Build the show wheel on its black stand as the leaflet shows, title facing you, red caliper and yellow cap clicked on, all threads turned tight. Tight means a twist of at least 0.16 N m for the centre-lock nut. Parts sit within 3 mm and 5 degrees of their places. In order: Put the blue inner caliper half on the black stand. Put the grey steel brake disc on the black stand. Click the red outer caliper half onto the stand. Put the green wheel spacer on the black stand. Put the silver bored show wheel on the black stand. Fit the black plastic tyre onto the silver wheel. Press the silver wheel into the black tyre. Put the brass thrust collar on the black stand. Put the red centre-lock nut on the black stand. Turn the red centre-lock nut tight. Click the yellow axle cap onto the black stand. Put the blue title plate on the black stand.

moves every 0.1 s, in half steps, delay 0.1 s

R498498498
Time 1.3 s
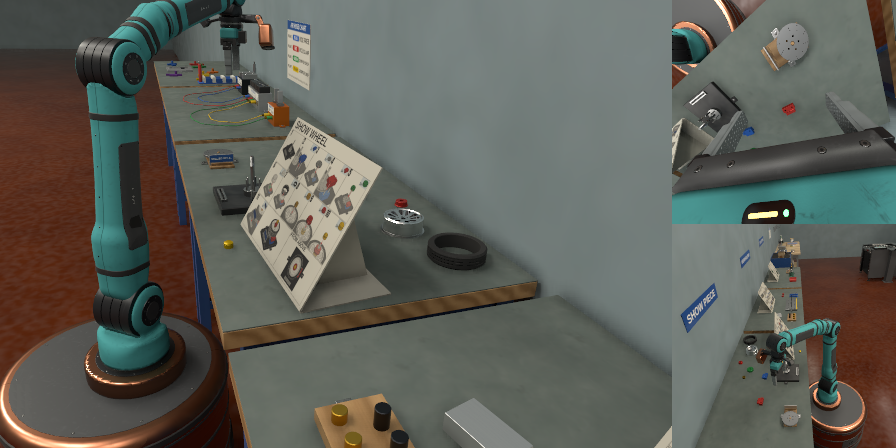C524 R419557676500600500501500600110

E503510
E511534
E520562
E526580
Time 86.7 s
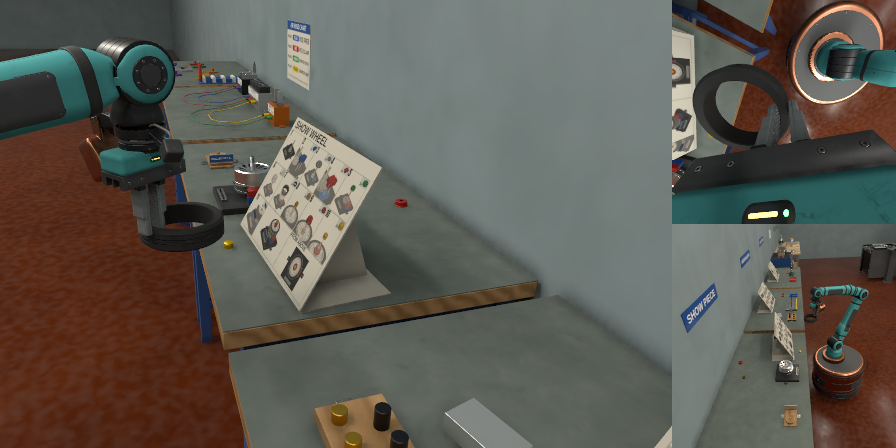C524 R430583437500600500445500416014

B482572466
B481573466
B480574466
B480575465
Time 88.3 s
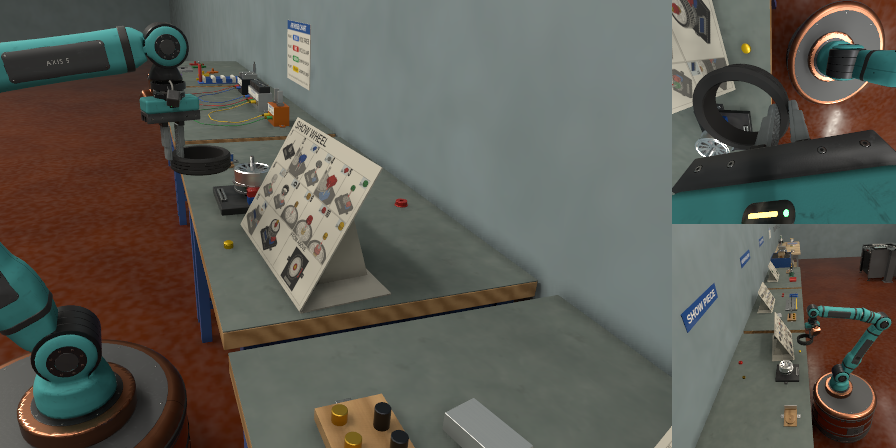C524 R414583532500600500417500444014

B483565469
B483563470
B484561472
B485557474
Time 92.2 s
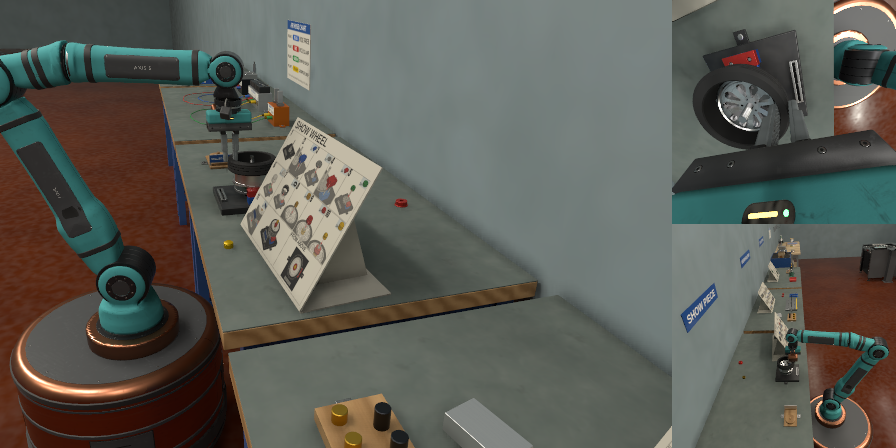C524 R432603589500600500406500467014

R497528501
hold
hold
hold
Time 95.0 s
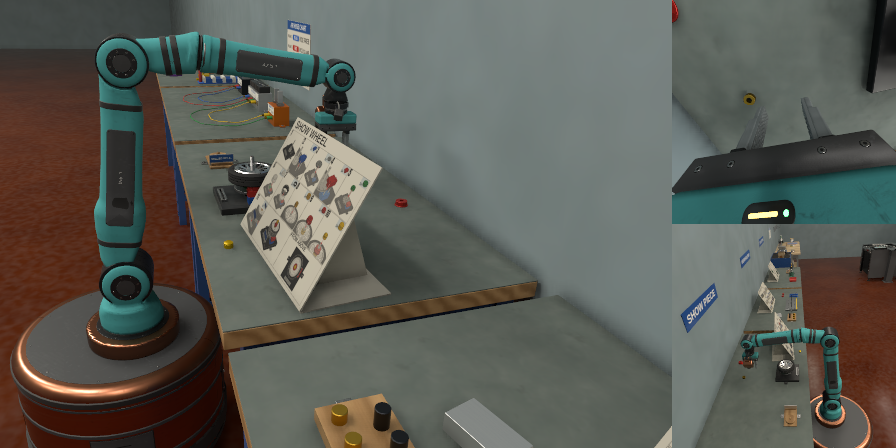C524 R503609624500600500405500469047

R580576538
R556568528
R529544513
R511522506
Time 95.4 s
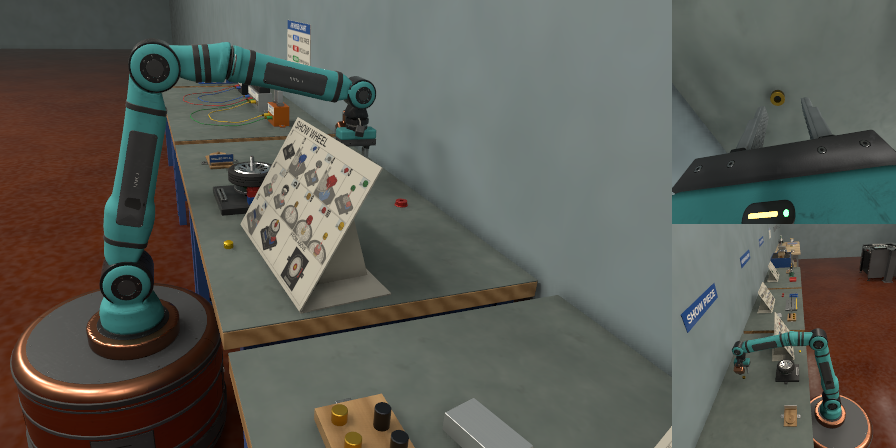C524 R518622630500600500405500470047

hold
hold
hold
hold
hold
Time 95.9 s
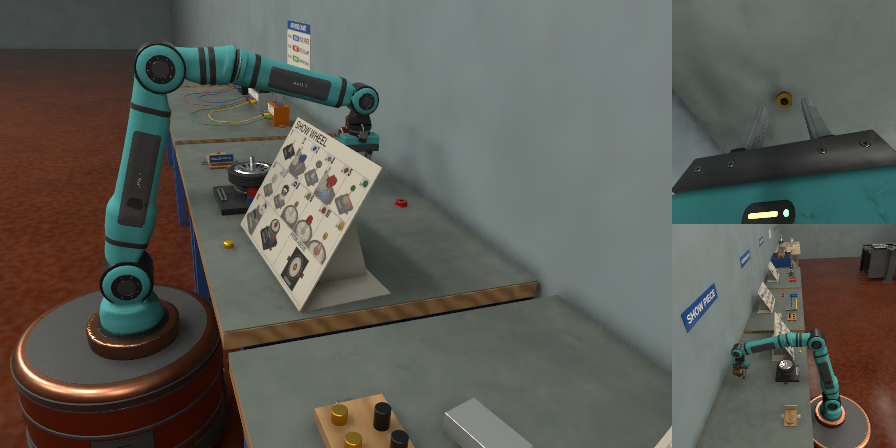C524 R519625631500600500405500470047

hold
R496496499
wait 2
R497512497
R499526497
R498536499
R498534499
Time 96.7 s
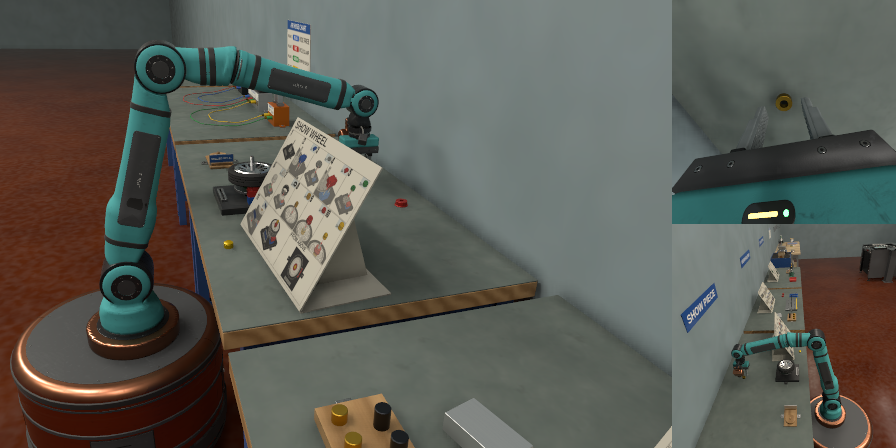C524 R519627631500600500405500470047

R496522499
R496510499
hold
R498498499500500500466
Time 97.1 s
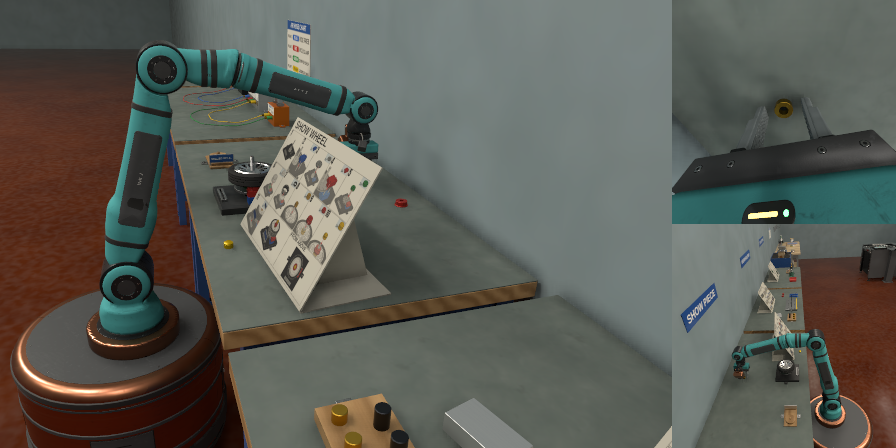C524 R519631631500600500405500470047

R498498499
hold
hold
R498494499
R498480499
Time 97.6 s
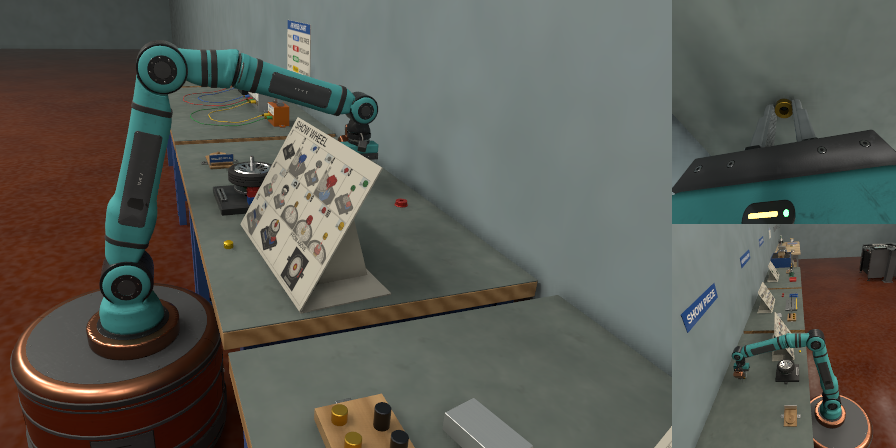C524 R519632631500600500405500470023

R498464499
R498450499
R498446499
R498460499
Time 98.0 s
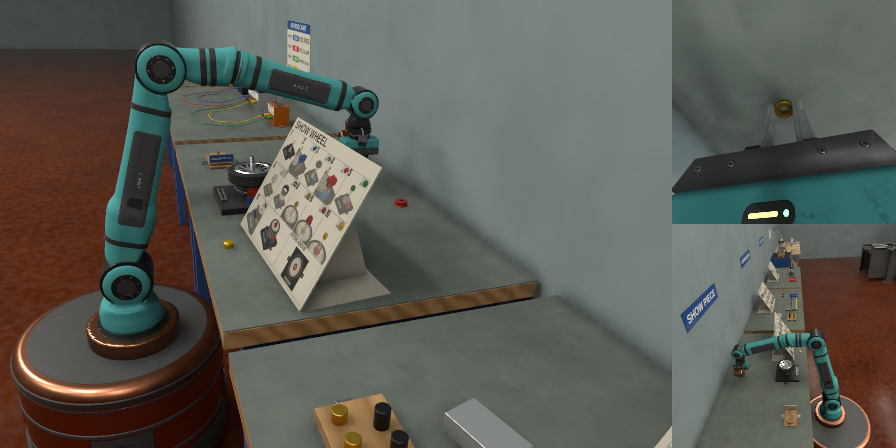C524 R519627631500600500405500470023

R496476499
hold
hold
hold
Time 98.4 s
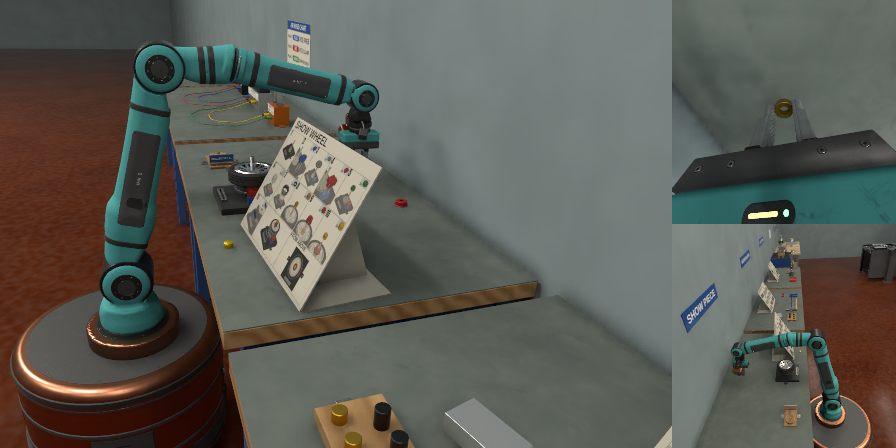C524 R519623631500600500405500470023

R483468493
R466440483
R437416468
R413414456
R395422448
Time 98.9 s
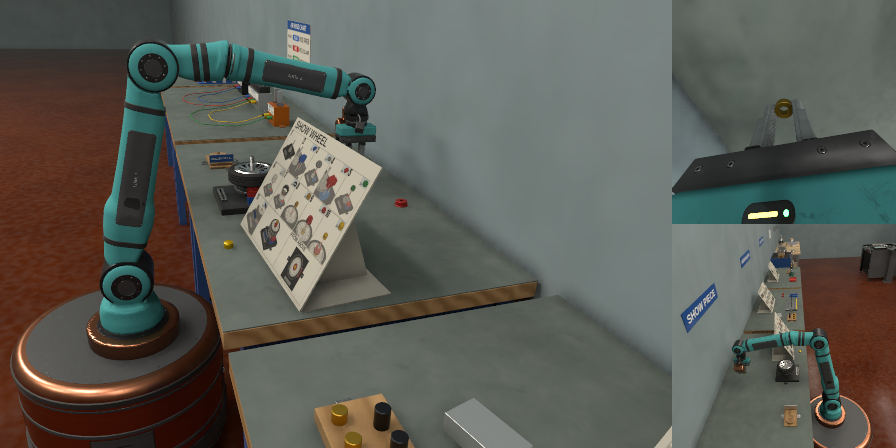C524 R515616629500600500405500470023

R384430442500498500500
R378438441
R375444437
R374450436
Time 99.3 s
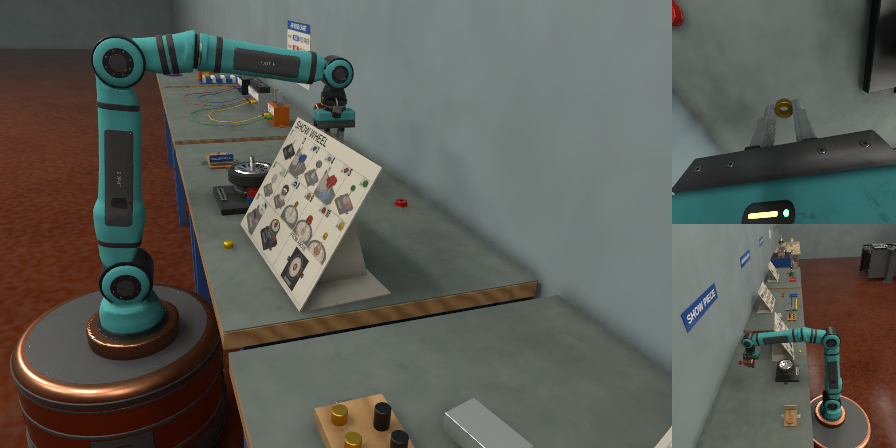C524 R496604619501600500405501469023

R372456435499498502500
R372460435
R370464434
R370468435
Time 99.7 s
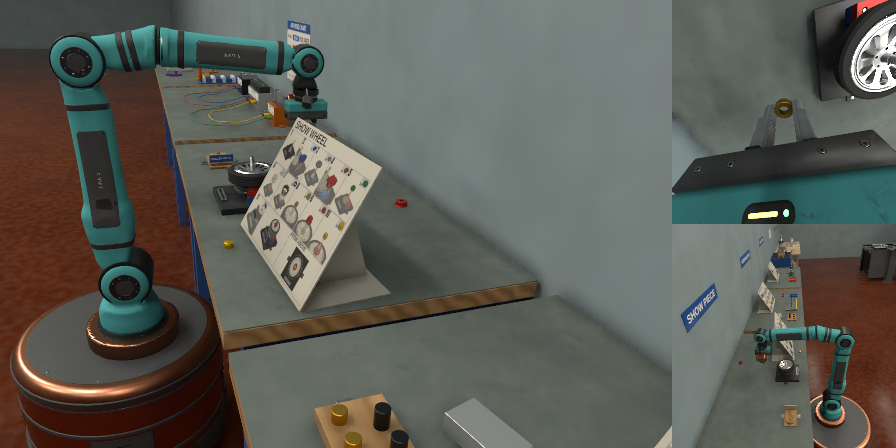C524 R476597609501600500405501468023

R368474435500498500500
R370482435
R377494439
R407514455
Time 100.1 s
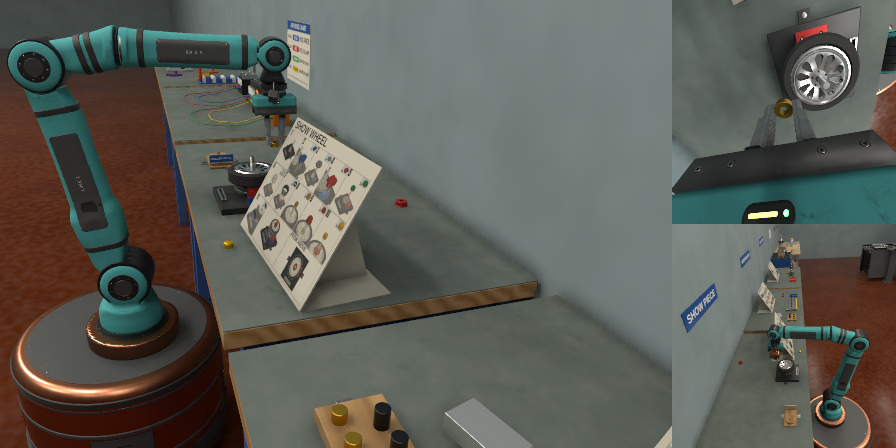C524 R458593600501600501405501467023

R442528472
R473528486
hold
hold
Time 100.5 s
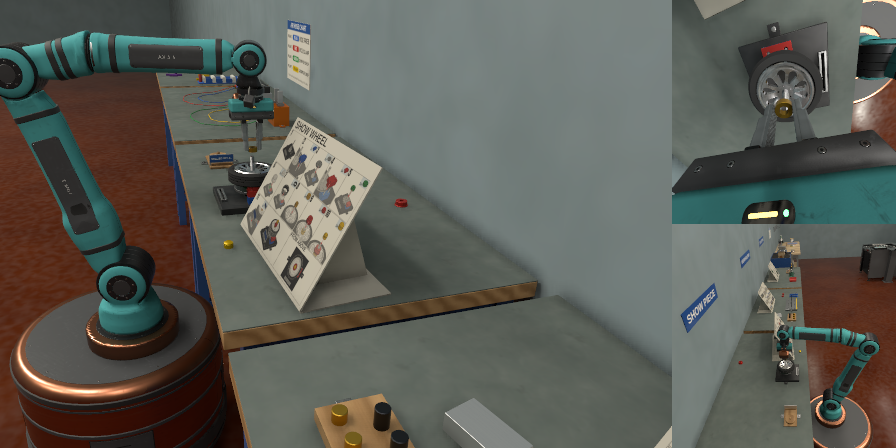C524 R446596594501600500405501467023

R497500501
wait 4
R499498502
hold
hold
R497504503
R497508503
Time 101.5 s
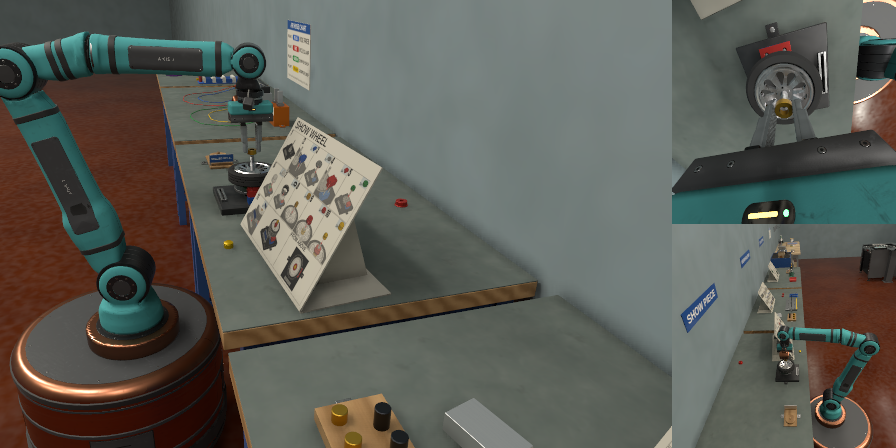C524 R445597594500600500405501467023

R497514501
R499516502
hold
R497506501
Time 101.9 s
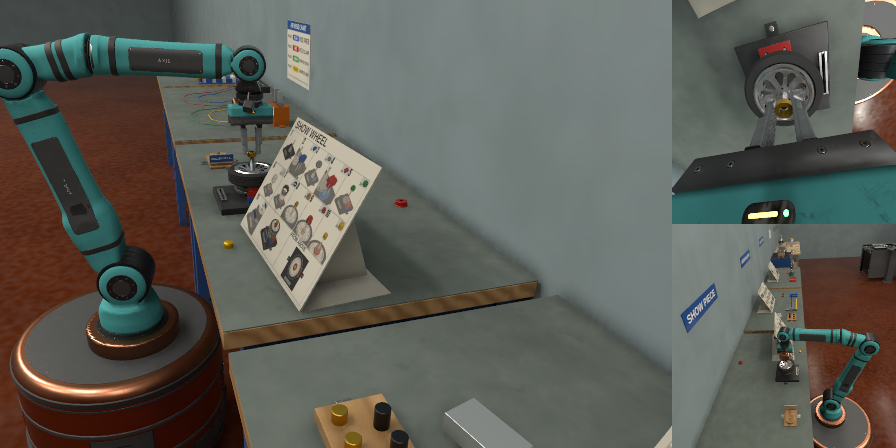C524 R445599594500600500405501467023

hold
hold
hold
R497518501
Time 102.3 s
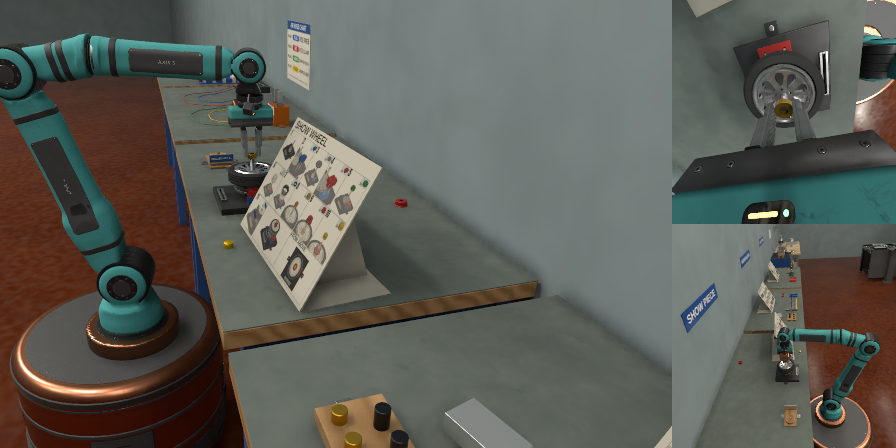C524 R445600594501600500405501467023

R499536502
R499550502
R497546501
R498534499
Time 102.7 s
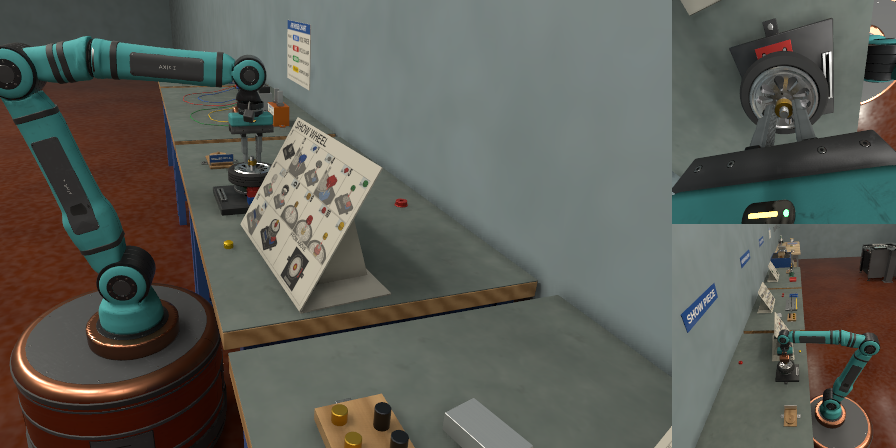C524 R445606594500600500405500467023

hold
hold
hold
R497500501500500500516
